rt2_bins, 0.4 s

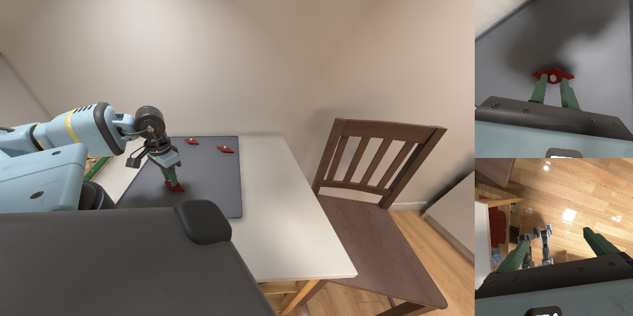R 385 -277 276, 0 0 -100, 0 -100 0, 110. L 213 519 45, 1 0 -100, -33 95 0, 27. Base. Head 57 37. Camera 195 73 429, 43 67 -60, 84 -54 0

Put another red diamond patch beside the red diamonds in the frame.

0 128 128 128 128 128 128 0 128 128 117 128 128 128 193 128 128 128 128 128
